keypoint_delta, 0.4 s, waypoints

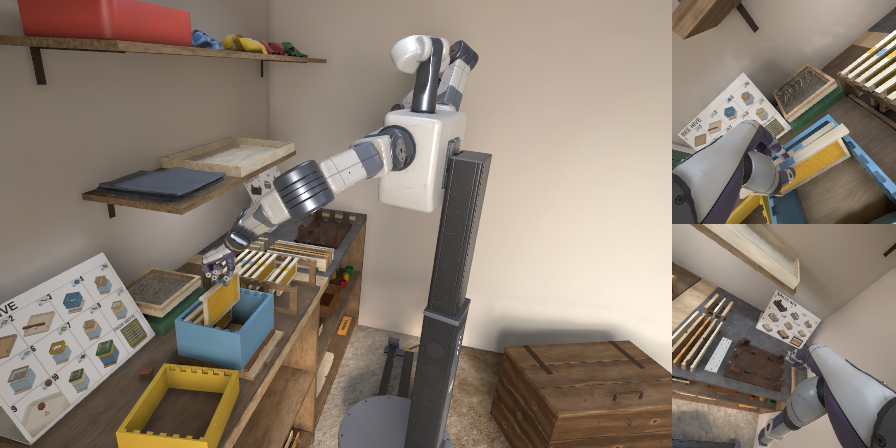R 188 373 1834, 0 100 0, -86 0 51, 96, tips 15 -12 123, 21 106 124, 4 106 125, -13 107 122, -28 104 102. L -300 596 1044, 1 100 0, 96 -1 -27, 2, tips 15 -35 124, 16 -60 125, 6 -44 65, -10 -41 58, -22 -41 52. Base. Camera 835, 2 36 93, 100 -5 0

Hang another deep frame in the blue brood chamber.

R500500499 L500560500495500501504500499t501494498i501506498m500500500r500501500l500500500
